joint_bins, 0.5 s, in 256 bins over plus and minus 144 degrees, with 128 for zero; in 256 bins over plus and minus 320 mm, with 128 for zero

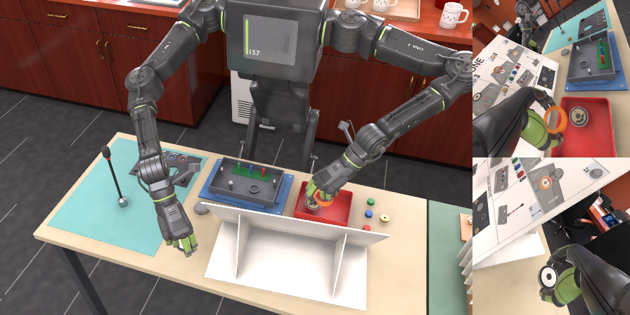R joints 69 20 -82 54 85 -44 -19, 635 -76 864, 0 0 -100, 67 74 0, 43, tips 15 16 124, 24 74 125, 6 74 125, -10 42 56, -22 42 51. L joints 76 76 -102 119 80 -33 -9, 392 248 898, 0 0 -100, -62 79 0, 51, tips 14 -12 124, 24 -78 125, 6 -78 125, -10 -43 56, -22 -42 51. Torso joints 472. Base. Camera 1184 276 1789, -68 -24 -69, -32 95 -2

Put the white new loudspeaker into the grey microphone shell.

128 127 128 127 129 128 127 75 128 128 128 128 128 128 128 128 128 128 128 128 128 128 128 128 128 128 128 128 128 127 96 129 128 128 128 128 128 128 128 128 128 128 128 128 128 128 128 96 112 128
